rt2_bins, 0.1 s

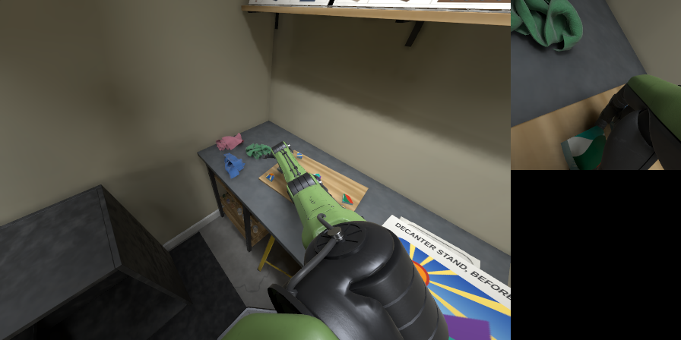R 541 -619 29, -15 -10 -98, 59 -81 0, 34, tips 16 13 124, 15 81 125, 6 43 73, -10 40 65. Base. Head -40 45. Camera 112 -56 701, 54 -45 -71, -64 -77 0

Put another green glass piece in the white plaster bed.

0 128 128 129 128 128 128 205 128 129 128 128 128 128 128 128 127 128 128 127 128 128 128 128 128
